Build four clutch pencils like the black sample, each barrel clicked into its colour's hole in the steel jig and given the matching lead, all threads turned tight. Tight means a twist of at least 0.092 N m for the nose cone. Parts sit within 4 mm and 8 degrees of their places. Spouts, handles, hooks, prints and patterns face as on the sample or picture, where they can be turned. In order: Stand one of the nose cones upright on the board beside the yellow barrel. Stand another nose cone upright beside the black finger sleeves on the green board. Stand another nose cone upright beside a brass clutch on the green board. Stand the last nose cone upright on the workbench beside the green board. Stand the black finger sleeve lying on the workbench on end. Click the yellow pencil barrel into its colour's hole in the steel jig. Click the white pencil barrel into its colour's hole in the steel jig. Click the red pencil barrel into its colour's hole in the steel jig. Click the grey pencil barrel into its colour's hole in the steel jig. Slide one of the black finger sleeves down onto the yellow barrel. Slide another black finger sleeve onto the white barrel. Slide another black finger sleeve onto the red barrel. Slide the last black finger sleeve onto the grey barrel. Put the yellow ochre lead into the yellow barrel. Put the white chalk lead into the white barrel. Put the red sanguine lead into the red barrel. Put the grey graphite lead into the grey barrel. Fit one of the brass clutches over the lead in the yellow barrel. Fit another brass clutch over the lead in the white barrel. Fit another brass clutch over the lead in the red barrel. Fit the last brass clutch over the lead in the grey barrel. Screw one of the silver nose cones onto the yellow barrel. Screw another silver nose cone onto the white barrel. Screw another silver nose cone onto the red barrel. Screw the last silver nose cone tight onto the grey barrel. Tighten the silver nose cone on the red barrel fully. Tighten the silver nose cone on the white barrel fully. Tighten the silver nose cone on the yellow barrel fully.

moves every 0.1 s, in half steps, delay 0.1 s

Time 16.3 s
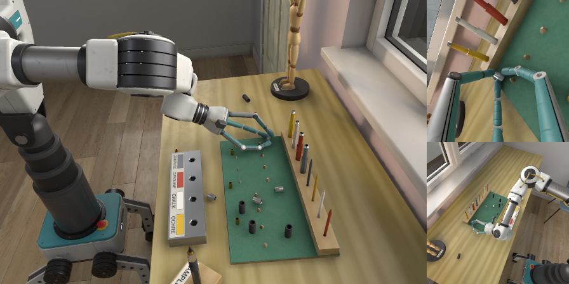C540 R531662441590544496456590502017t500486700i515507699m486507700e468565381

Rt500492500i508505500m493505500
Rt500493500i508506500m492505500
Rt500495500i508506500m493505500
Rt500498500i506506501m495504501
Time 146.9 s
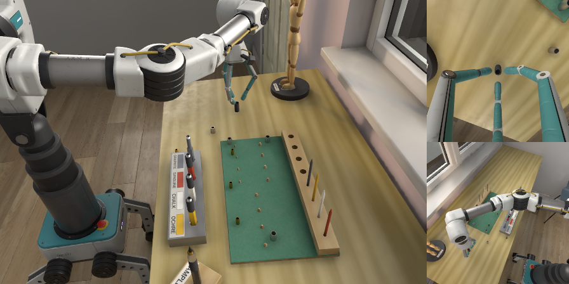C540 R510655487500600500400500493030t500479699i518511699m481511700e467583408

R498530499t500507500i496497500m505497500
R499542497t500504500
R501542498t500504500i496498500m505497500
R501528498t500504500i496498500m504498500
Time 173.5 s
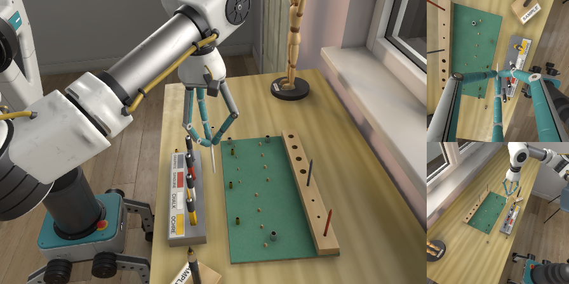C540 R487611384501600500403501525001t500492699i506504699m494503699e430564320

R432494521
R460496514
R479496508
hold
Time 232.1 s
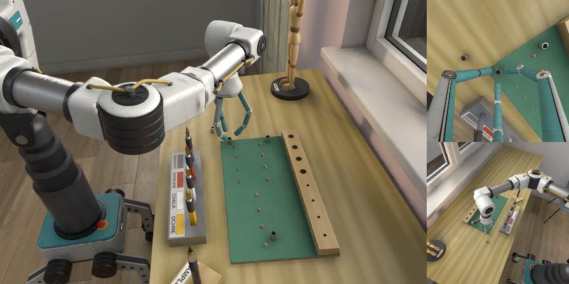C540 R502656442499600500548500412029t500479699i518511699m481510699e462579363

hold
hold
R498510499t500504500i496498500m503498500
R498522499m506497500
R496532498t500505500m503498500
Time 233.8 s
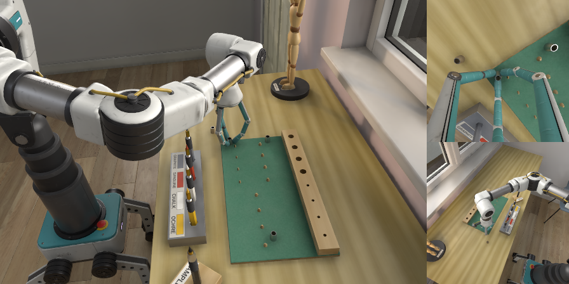C540 R502662441500600500548500412012t500488699i511506699m489506698e461581362

R484424455500476500500
R476416429500464500500e471456426
R470418410500454500500e460454412
R465422397500446500500
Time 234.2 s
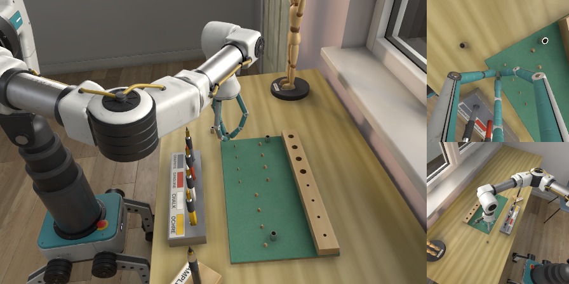C540 R499650433500600500560500420012t500488699i511506699m489506698e457574352

R462428389500444500500
R463432387499442502500
R462436384497442501500
R462440384497440501500
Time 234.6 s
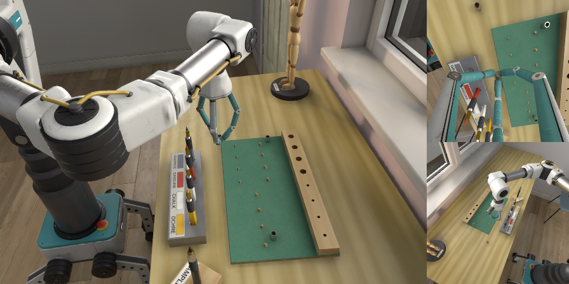C540 R494638415500600500582500443012t500488699i511506699m489506698e447569336

R460442384499440502500
R461444382499438502500
R461446382499438502500i489495496m509493497
R459450381500438500500
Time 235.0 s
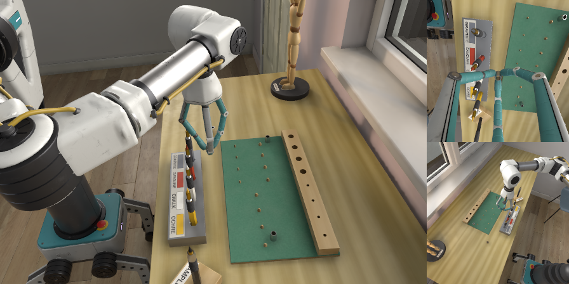C540 R488629395500600500597500474012t500488699i511506699m489506698e433566322

R459454381498438499500
R461464386498440499500
R465478397497446501500
R473498421499458502500
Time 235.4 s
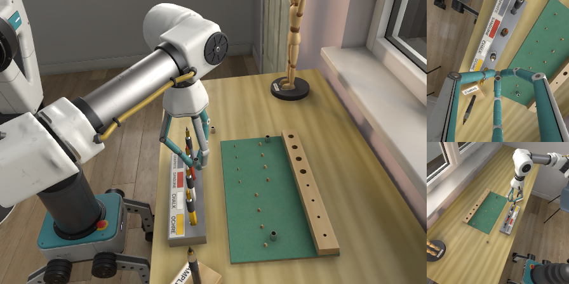C540 R482623375501600500600499509012t500488699i510507699m488506699e418564312

R481512447499472502500m511494496
R491514473
hold
hold
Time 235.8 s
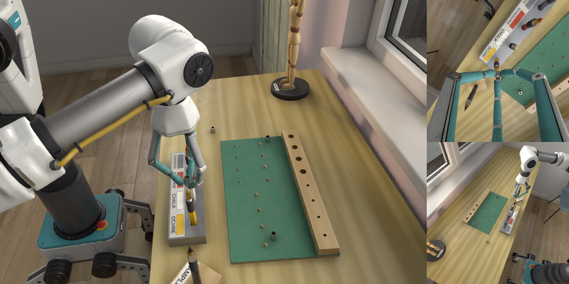C540 R479624366500600500597500524012t500488699i510507699m488506699e412565309

hold
R496498503
hold
R496500505
R493504506
R493510506
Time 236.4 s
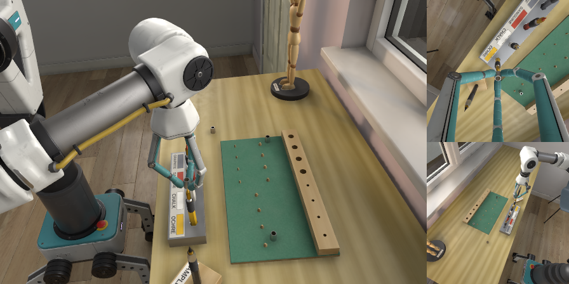C540 R479625366500600500597500524012t500488699i510507699m488506699e412565309

R493518506
R496524505
R496530503
R497534501
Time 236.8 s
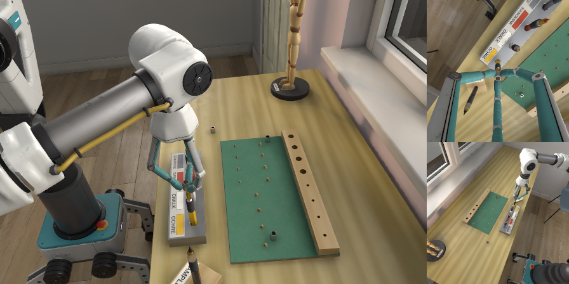C540 R478628367500600500597500525012t500488699i510507699m488506699e411566309

R497536501
R497532501i491494496m511495495
R497524501
R497516501
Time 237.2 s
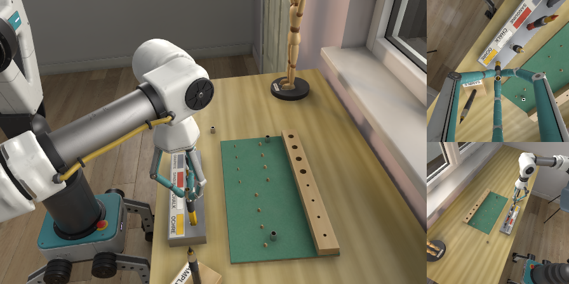C540 R478634367500600500597500524011t500488699i511506699m489506699e411567309

hold
hold
hold
R499500502500548500500t500509497i487493495m512492496e498494499
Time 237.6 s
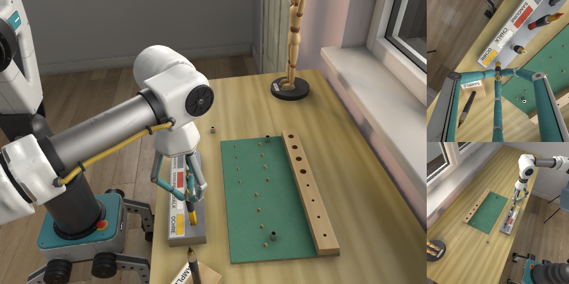C540 R478635367500600500597500524011t500488699i511506698m489506698e411567309

R499500502500596500500t500510497i486493495
R501500503500634500500
R501500503500648500500m512492495
R501502503500654500500
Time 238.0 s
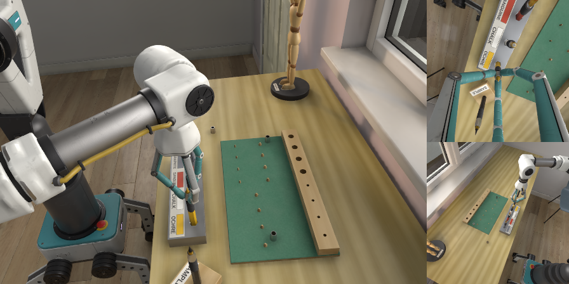C540 R478635367500600500597500474011t500489699i511506698m489506698e411566309

R499502502500656500500
R499500502500656500500
R499500502500656500500e498496499
R500500500500656500500
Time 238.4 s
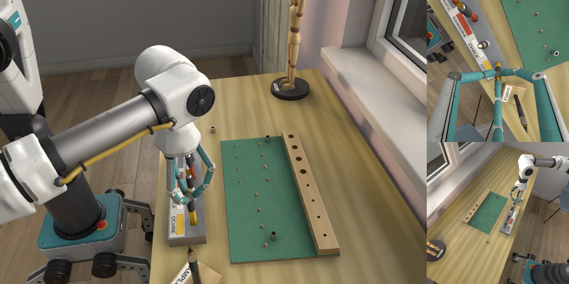C540 R478635367500600500543500410011t500489699i511506698m490506698e411567309

R500500500500656500500
R500502500500656500500
R498500499500656500500
R498500499500656500500
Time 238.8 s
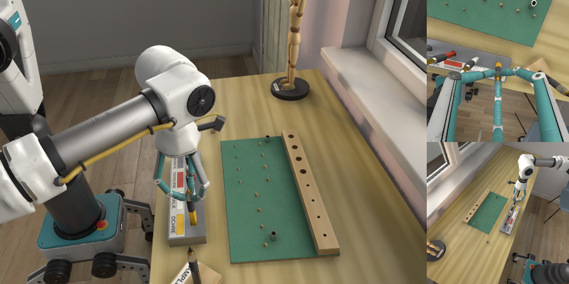C540 R479635367500600500458500409011t500489699i511506698m489506698e411567309

R498500499500654500500i485494494m512491495
R498500499500654500500e495496497
R496502498500656500500
R496500500500656500500
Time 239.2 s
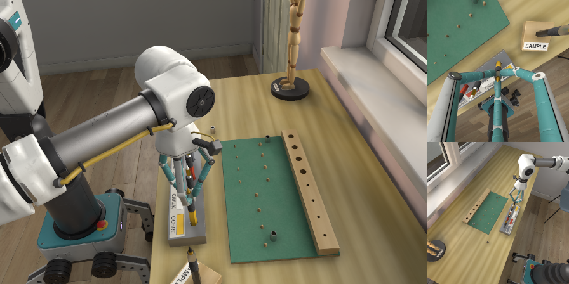C540 R479636366500600500404500473011t500489699i510506698m489506698e411566309

R496500500500656500500i487493495
R496500500499656502500
R497500501499656502500
R497500501500656500500
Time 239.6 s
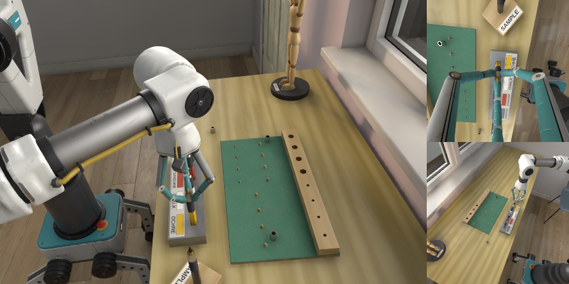C540 R478636366500600500418500557011t500489699i510506698m489505698e411567309

R496500503500656500500e496496498
R495500502500656500500
R496500503500656500500
R496500503500654500500
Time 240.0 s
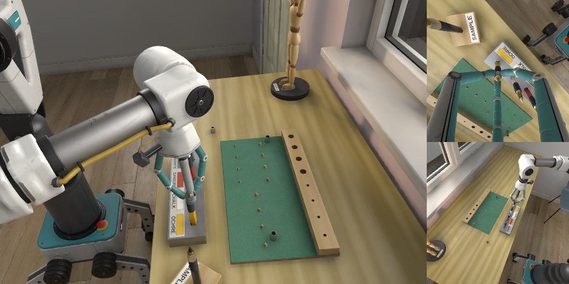C540 R478636366500600500491500600011t500489699i510506698m489506698e410566309

R496500503500646500500
R496500503500606500500
R496498503500560500500t500508497i490495496m510494496
R498498504500518500500t500503499i497498499m503498499
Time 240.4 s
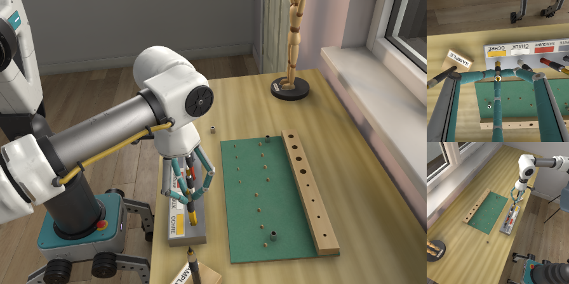C540 R478636366500600500560500580011t500489699i510506698m489506698e410567309

R499498502500488500500t500499500i501500500m499500500
R499498502500442500500t500499500i501501500m499500500
R499498502500396500500t500498500i501501500m499501500
R499498502500364500500t500498500i502501500m498501500e498496499
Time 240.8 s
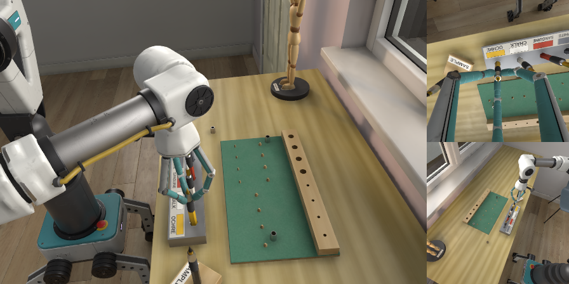C540 R478636367500600500550500587015t500487699i512508698m487506698e411567309

R499498502500350500500t500496500i503501500m497502500
R499498502500346500500t500496500
R497498501500344500500t500496501i503501501m498502501
R497498501500342500500i503501501
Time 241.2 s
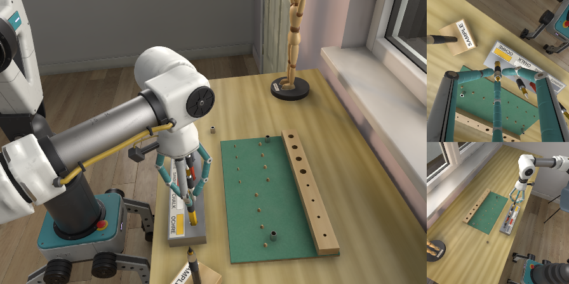C540 R478636366500600500469500595022t500482699i514509698m484508698e411567309

R498496504498342499500m499502501
R498498504498342499500t500499500
R496498503500342500500e496496498
R497498501500344500500
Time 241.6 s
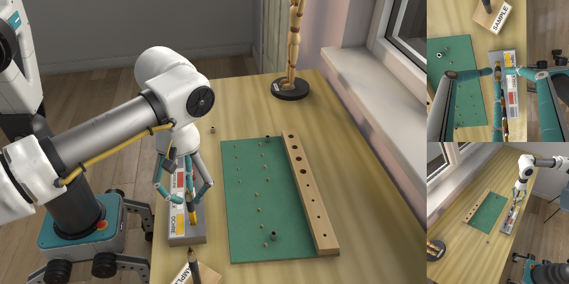C540 R478636367500600500406500535026t500480700i517509699m483510699e411567309

R497496501500344500500
R497498501500344500500
R499498502500342500500
R499498502500342500500
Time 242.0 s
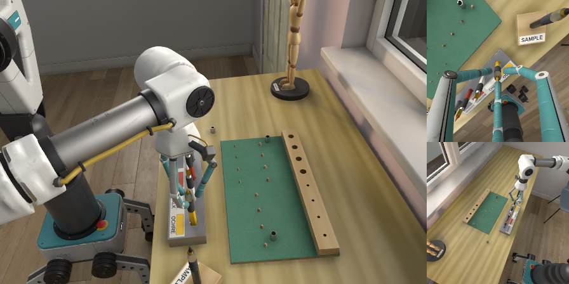C540 R478636366500600500414500450026t500480700i517509699m483510700e411567309

R499498502500342500500
R499496502500344500500e498496499
R497496501500344500500
R496496503500344500500
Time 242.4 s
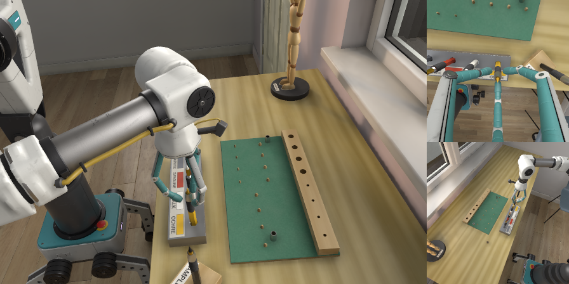C540 R478636366500600500485500401026t500480700i517509699m483510700e411566309

R496498503500342500500
R499498502500342500500
R499498502500342500500t500501500
R497498501500342500500t500505498i494497498m506497498e496496498
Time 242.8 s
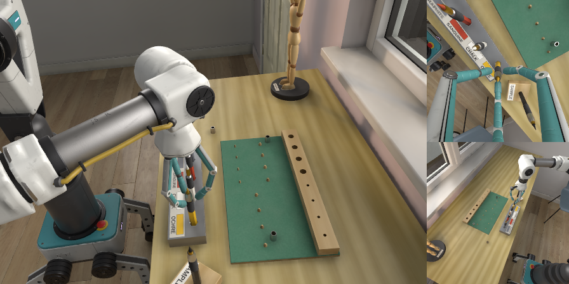C540 R478636367500600500567500426026t500480700i517509699m483510700e411567309

R497498501500344500500t500502500i499500500m501499500
R499496502500344500500t500504499i495497499m505497499
R498498504500352500500t500500501i501500501m500500501
R498498504500392500500t500504501i497498501m503498501
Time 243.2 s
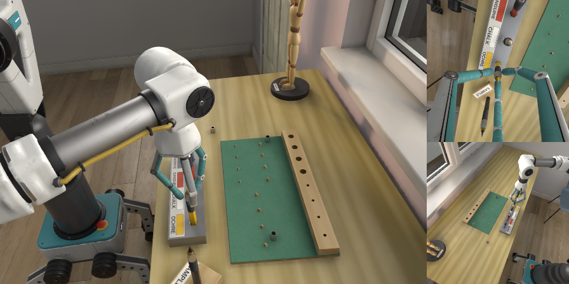C540 R478636366500600500600500505018t500484699i513508699m487508699e411566309

R496498503500440500500t500503501i498499501m502499501
R499496502500476500500t500502499i498499499m502499499
Rt500507498i492495497m509495497
Rt500510496i487492495m514492494
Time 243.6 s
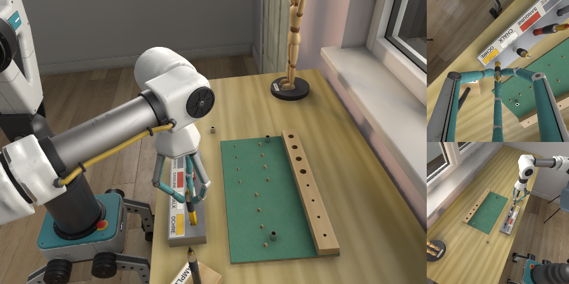C540 R478636367500600500591500541015t500486699i512507699m488507699e411567309

Rt500512496i485491494m515491494
hold
hold
R496496503500546500500m515491494
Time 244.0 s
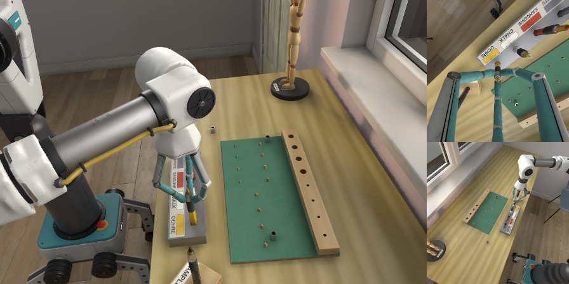C540 R478636367500600500591500541011t500488699i510506699m490506699e411567309

R496496503500592500500
R496496503500630500500
R497496501498642499500e498496499
R497496501498646499500
